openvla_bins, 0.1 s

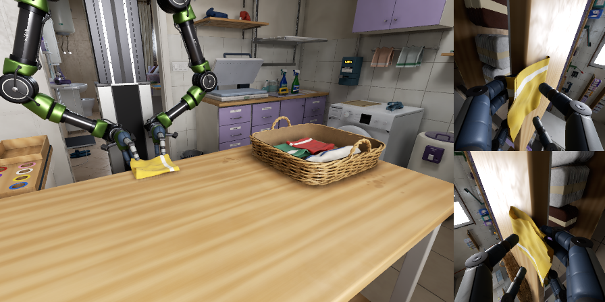R -345 39 892, 60 71 -38, -28 62 73, 33, tips 0 -26 146, 12 25 146, -12 24 147. L -258 18 942, 30 78 -55, 28 -63 -73, 32, tips 0 24 146, 12 -25 147, -12 -26 147. Base. Camera 1263, 0 -93 -36

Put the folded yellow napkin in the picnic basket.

127 129 129 128 128 128 50 128 129 128 128 126 128 128 127 128 128 129 129 128 128 128 45 128 127 128 128 129 128 128 129 128 128 128 128
